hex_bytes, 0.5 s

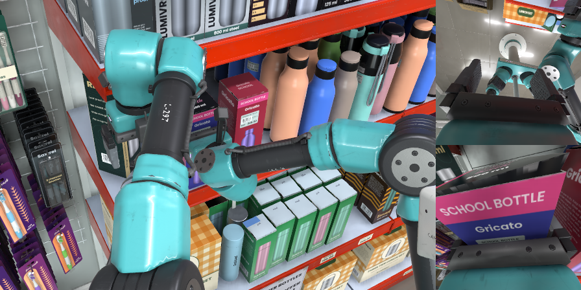R -23 741 859, -48 0 88, 88 0 48, 94. L -109 600 630, 0 100 0, 88 0 47, 94. Camera 1952, 3 68 73, 100 -5 0

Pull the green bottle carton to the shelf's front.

8038066518048048060078627A1854787908885000
